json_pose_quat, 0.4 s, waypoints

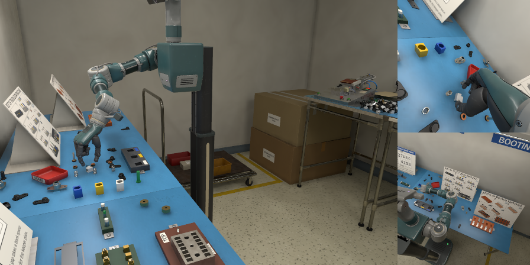R 492 269 946, -1 -1 -100, 91 40 -1, 22, tips 15 21 124, 15 72 126, 7 44 74, -10 40 66, -22 39 59. Base. Camera 543 1381 1389, -39 -87 -30, -91 41 1
{"arm": {"position": [0.492, 0.269, 0.946], "rotation": [0.001, -0.546, -0.838, 0.004], "gripper": 0.022, "thumb": [0.015, 0.021, 0.124], "index": [0.015, 0.072, 0.126], "middle": [0.007, 0.044, 0.074], "ring": [-0.010, 0.040, 0.066], "little": [-0.022, 0.039, 0.059]}, "base": [0.000, 0.000, 0.000]}

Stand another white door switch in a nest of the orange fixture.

{"arm": {"position": [0.492, 0.266, 0.917], "rotation": [-0.002, -0.547, -0.837, -0.003], "gripper": 0.021, "index": [0.015, 0.073, 0.125], "middle": [0.007, 0.044, 0.073], "little": [-0.021, 0.039, 0.059]}}
